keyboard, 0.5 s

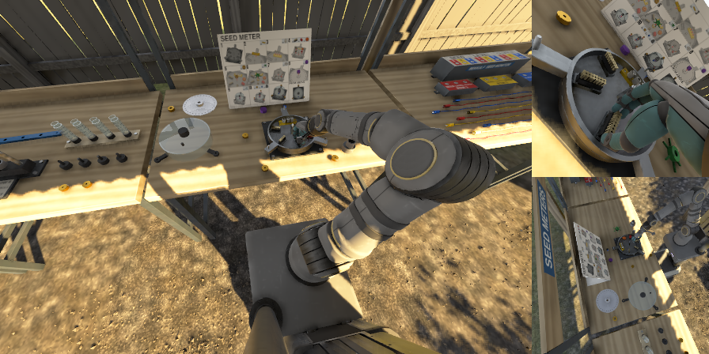R 136 535 512, 0 100 3, -32 -3 95, 32, tips 12 16 104, 20 60 105, 5 61 105. Base. Head -10 58. Camera 586, 0 85 53, 100 0 0

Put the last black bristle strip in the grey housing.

> z13 thumb 0 -15 1 index 1 12 1 middle 0 11 1
